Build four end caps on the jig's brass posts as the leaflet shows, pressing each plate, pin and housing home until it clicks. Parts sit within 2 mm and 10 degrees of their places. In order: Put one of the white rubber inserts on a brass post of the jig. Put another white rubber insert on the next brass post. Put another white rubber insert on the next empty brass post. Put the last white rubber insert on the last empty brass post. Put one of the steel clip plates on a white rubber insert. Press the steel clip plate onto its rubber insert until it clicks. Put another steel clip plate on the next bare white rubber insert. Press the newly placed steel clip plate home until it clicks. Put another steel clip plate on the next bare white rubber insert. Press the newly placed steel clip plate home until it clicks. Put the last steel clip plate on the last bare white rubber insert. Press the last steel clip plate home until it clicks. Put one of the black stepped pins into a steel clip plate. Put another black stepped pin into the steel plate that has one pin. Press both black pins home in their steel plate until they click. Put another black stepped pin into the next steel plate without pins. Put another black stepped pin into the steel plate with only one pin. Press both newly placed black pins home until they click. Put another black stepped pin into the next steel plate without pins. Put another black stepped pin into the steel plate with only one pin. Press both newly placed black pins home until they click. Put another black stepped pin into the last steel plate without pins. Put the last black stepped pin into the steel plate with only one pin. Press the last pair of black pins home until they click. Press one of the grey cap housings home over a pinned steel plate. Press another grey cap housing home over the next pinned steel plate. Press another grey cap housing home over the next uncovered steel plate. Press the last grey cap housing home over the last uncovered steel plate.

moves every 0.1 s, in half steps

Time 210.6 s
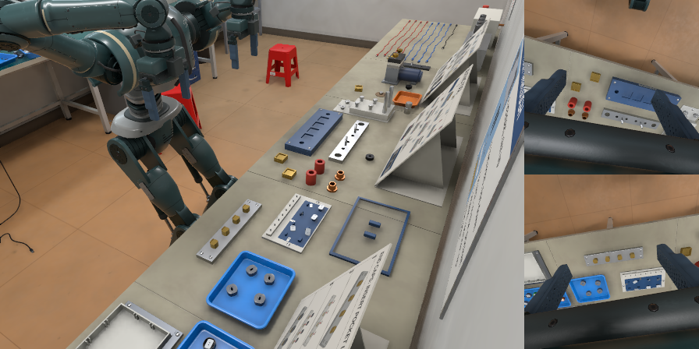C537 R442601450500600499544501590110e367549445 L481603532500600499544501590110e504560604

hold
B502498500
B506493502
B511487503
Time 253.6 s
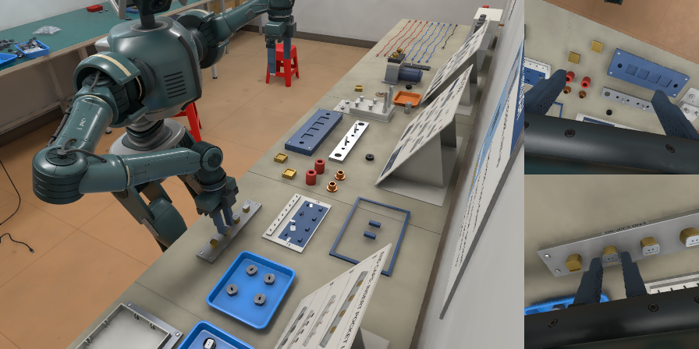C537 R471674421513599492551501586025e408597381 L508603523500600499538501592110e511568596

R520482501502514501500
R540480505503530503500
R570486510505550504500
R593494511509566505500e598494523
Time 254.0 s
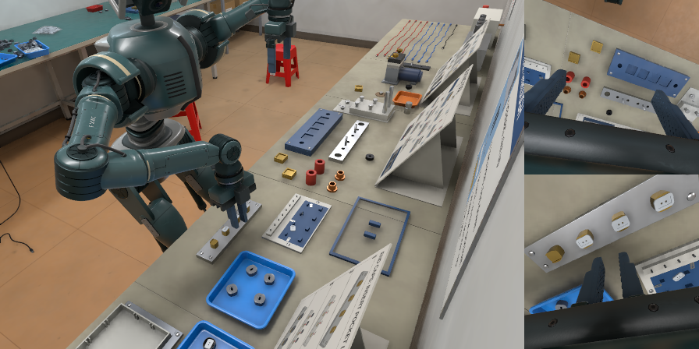C537 R483671423508599492573500568020e418597383 L508603523500600499538501592110e511568596

R605498513510572506500e602498531
R605500513509572505500
R602504513509572505500
R597506512509570505500
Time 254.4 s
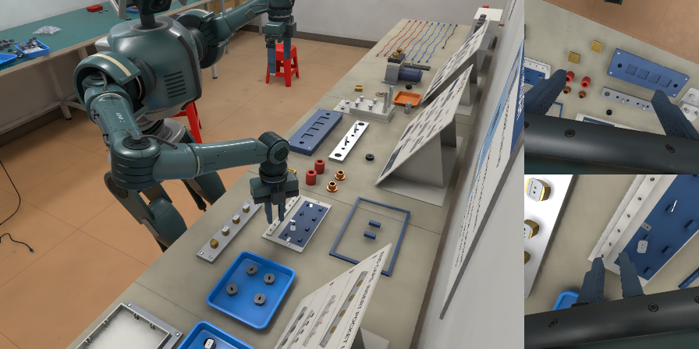C537 R506671425500600497598500519020e439598391 L508603523500600499538501592110e511568596

R573516510506554502500
R545524506503532500500
R521522502501516498500
R508514499
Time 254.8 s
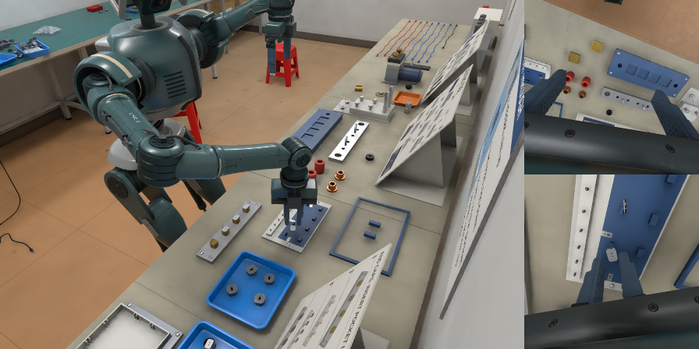C537 R514675426499600499600501496020e449601397 L508603523500600499538501592110e511568596

hold
R498502499
hold
hold
hold
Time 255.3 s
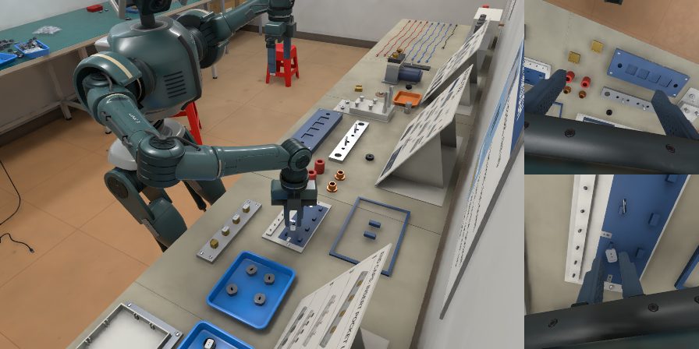C537 R514676426499600499600501497020e449602397 L508603523500600499538501592110e511568596

R500514500502500501500
R500526500
R500522500
R500512500
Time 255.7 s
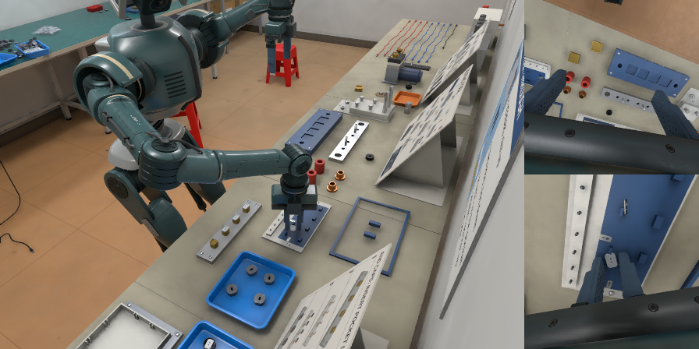C537 R514679426499600500600501497020e449604397 L508604523500600499538501592110e511568596

hold
hold
R500500500500502500497
R500500500500502500496
